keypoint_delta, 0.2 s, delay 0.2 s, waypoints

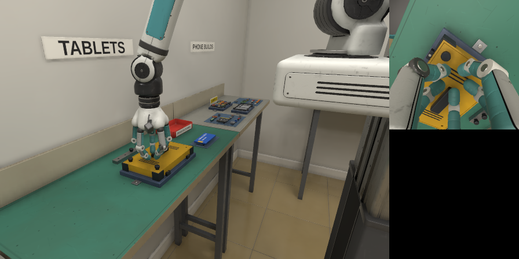R -128 313 635, -1 100 1, -70 -1 71, 28, tips 0 -22 146, 21 -7 147, 13 18 146, -13 18 146, -21 -6 146. Base. Camera 401, 0 35 94, 100 -1 0

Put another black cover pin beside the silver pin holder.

R516524478498499501504500494i498501500m499499500r500499501l501500501 B500500500
